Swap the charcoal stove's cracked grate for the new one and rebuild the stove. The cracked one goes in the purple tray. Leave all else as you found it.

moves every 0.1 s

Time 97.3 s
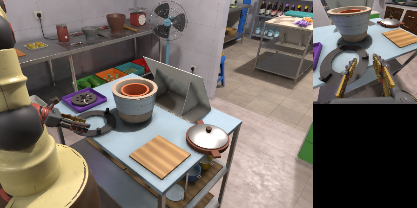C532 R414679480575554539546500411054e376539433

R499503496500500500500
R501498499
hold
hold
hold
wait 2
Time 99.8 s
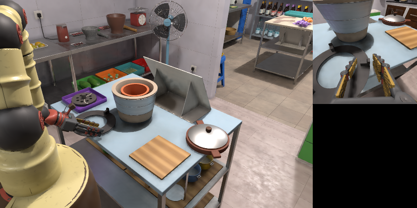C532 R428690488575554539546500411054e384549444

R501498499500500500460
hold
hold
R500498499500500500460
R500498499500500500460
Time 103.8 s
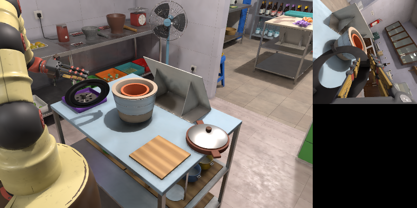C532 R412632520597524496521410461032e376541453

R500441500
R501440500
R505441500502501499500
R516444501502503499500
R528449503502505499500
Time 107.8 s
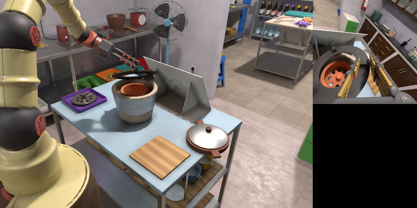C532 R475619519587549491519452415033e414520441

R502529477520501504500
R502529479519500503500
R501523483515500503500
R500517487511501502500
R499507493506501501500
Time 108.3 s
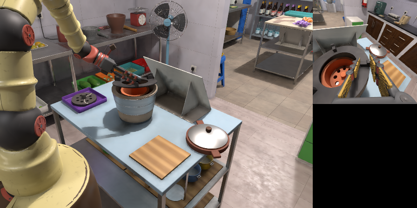C532 R476634510583555507521481404032e415518434

R499501496502500500500
hold
hold
hold
R500501497503499500500
R501506495506498501500
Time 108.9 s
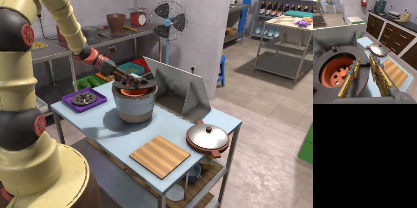C532 R476636509583555509521484404032e416518434

R501509494508499501500
R500509494508499501500
R499510494508500501500
R499510495507500501500
R500511495507500501500
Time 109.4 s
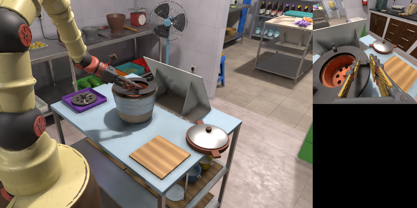C532 R477643507582555517522498403032e417519433

R500509496506500501500
R500505496
hold
hold
R500499498500500501514
hold
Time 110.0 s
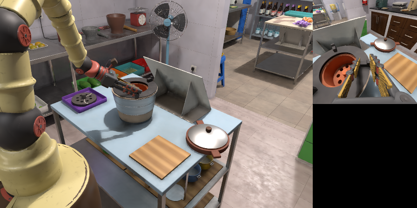C532 R477646507581555520522503403032e417521433

hold
hold
hold
hold
hold
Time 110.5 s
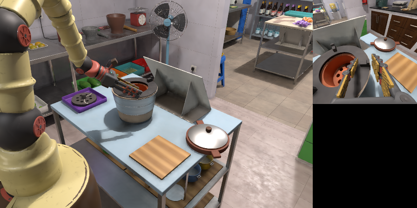C532 R477646507581556520522503403047e417521433

hold
R489491496500500500508
R477482493500501500500
R471472490501503500500
R475467487503506502500
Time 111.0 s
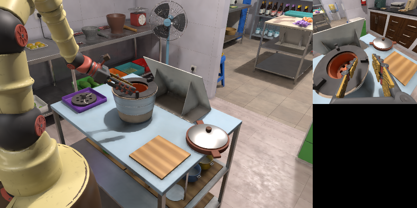C532 R468638504581556519520504402053e413517429

R491467485505510504500
R508469485507515506500
R518471485508517507500
R519471485508518507500
R517471484508518506500
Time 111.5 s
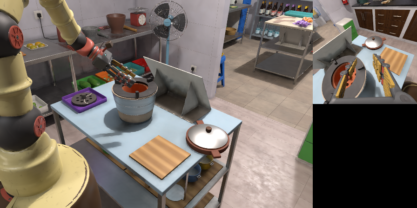C532 R473624497577563505492518402055e415508418

R516471484507518506500
R517472484507517506500
R518472485508517506500
R518475484508517506500
R518476484507517507500
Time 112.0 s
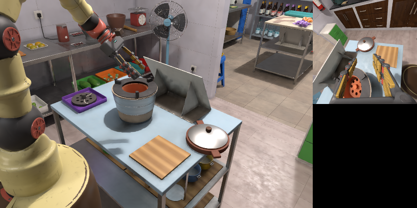C532 R482611489568573492461527412055e419502409

R517478484507517507500
R517479485507517507500
R517482484507517508500
R518483484507517508500
R518486484506517509500
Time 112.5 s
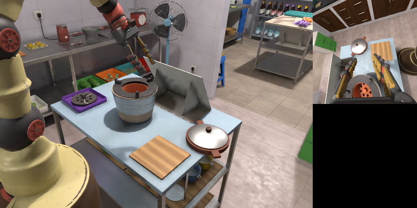C532 R491602482552583483432529432055e424499404

R518488484506516509500
R518490484506516509500
R517492484506516509500
R516494484507515510500
R517495484507515510500
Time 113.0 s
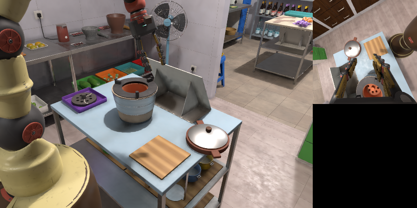C532 R501598475530593481412520458055e430498402

R517497484506515511500
R517498485506515511500
R517499485507515511500
R517498484507514511500
R517499483507514511500
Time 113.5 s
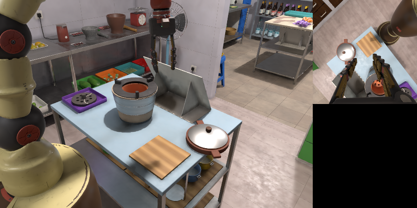C532 R510598468505599487401503484055e439499401

R518499484508514511500
R518499485508514511500
R518498485509514511500
R517498484509513510500
R517499484510513510500
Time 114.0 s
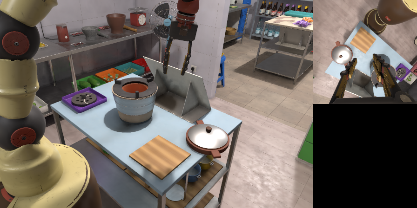C532 R520598461484599503402483508055e449501398

R517499484510513511500
R518499485510513511500
R518499486511512510500
R517499486511512510500
R516500485511512510500
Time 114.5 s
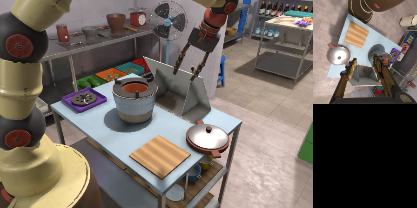C532 R530598455467591526411461524055e460505393

R516502485512512510500
R516507486512512510500
R516510487512512511500
R516515487511512511500
R517519487511512510500
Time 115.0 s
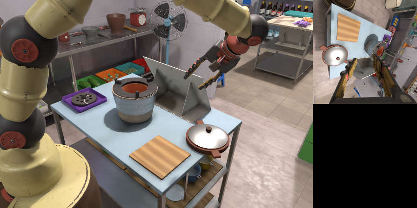C532 R539604448459575552428439532055e472511387

R516525487512512510500
R515530487512511510500
R515536487512511510500
R515541487512511510500
R514547488512511511500
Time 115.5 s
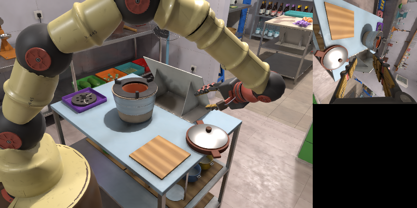C532 R549622441458553573448420529055e489525380

R513551489511511510500
R513552490511511510500
R512552490511510509500
R512552490511510509500
R512553490511510509500
